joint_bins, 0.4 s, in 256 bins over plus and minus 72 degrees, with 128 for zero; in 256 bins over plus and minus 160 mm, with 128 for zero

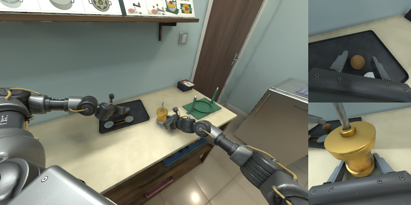R joints 60 5 -75 73 -27 -12 -120, 615 179 17, 34 82 -45, 92 -38 0, 73. L joints 96 75 -119 121 -21 -48 -62, 564 459 68, 81 13 -58, 16 -99 1, 64. Torso joints 683. Base. Camera 130 34 553, 73 31 -61, 39 -92 0

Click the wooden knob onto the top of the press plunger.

128 128 128 128 128 128 128 144 119 125 126 122 144 128 119 147 128 128 128 128
